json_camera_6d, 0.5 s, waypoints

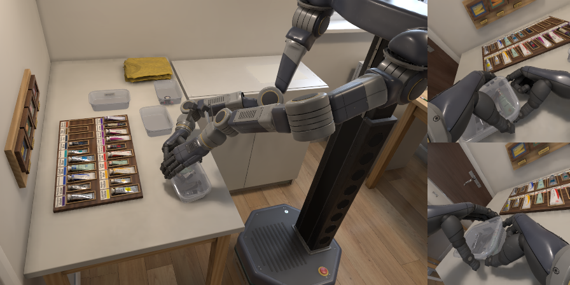R -114 78 1110, 34 87 -35, -90 20 -38, 57, tips 17 -1 125, 15 97 126, 7 44 65, -10 42 58, -21 41 53. L -105 75 1085, -19 59 78, 91 -20 37, 96, tips 16 16 121, 21 -113 120, 4 -108 124, -13 -110 120, -28 -106 101. Base. Camera 804, 9 -77 -63
{"right": {"position": [-0.114, 0.078, 1.110], "rotation": [0.261, -0.451, -0.854, -0.902, 0.201, -0.382], "gripper": 0.057, "thumb": [0.017, -0.001, 0.125], "index": [0.015, 0.097, 0.126], "middle": [0.007, 0.044, 0.065], "ring": [-0.010, 0.042, 0.058], "little": [-0.021, 0.041, 0.053]}, "left": {"position": [-0.105, 0.075, 1.085], "rotation": [-0.373, -0.781, 0.500, 0.908, -0.198, 0.368], "gripper": 0.096, "thumb": [0.016, 0.016, 0.121], "index": [0.021, -0.113, 0.120], "middle": [0.004, -0.108, 0.124], "ring": [-0.013, -0.110, 0.120], "little": [-0.028, -0.106, 0.101]}, "base": [0.000, 0.000, 0.000]}

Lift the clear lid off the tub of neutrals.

{"right": {"position": [-0.113, 0.079, 1.112], "rotation": [0.256, -0.450, -0.855, -0.902, 0.206, -0.379], "gripper": 0.041, "thumb": [0.016, 0.029, 0.125], "index": [0.015, 0.069, 0.128], "middle": [0.007, 0.045, 0.064], "ring": [-0.010, 0.043, 0.056], "little": [-0.022, 0.042, 0.051]}, "left": {"position": [-0.103, 0.066, 1.074], "rotation": [-0.369, -0.783, 0.501, 0.909, -0.193, 0.369], "gripper": 0.096, "thumb": [0.010, -0.015, 0.124], "index": [0.021, -0.088, 0.127], "middle": [0.005, -0.096, 0.125], "ring": [-0.011, -0.098, 0.123], "little": [-0.028, -0.099, 0.104]}, "base": [0.000, 0.000, 0.000]}
